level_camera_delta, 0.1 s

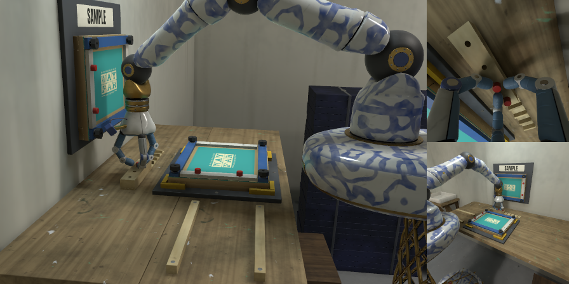R -186 357 1035, 0 100 0, -41 0 91, 21, tips 0 -18 132, 16 9 133, -16 9 133. Base. Camera 384, 1 27 96, 100 -3 0

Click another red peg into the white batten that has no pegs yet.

R500500500500500500492t500504500i496498500m504497500 B500500500
